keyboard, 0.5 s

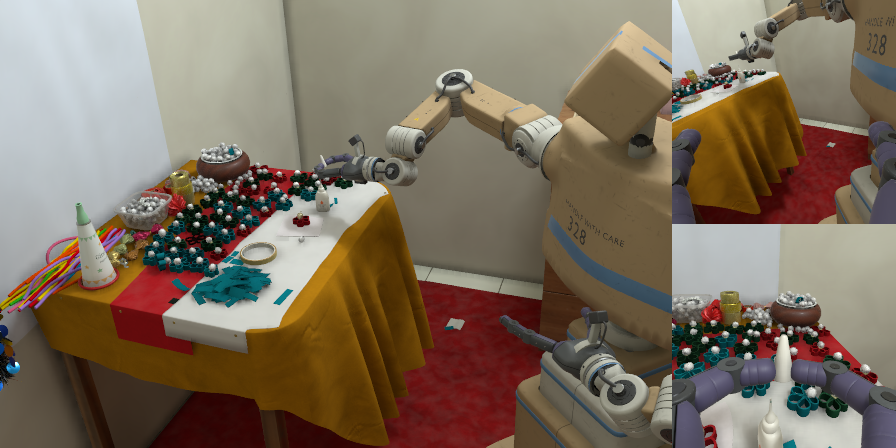R -95 739 1648, -81 11 58, 58 -1 81, 8, tips 0 -13 129, 0 11 131. L 298 739 958, -23 7 97, 97 13 22, 126, tips 0 75 146, 0 -74 147. Camera 869, -4 49 87, 100 8 0

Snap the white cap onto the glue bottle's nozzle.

R> a7 f14 s4 i5 e1 j8 x8 index 0 1 1 L> s1
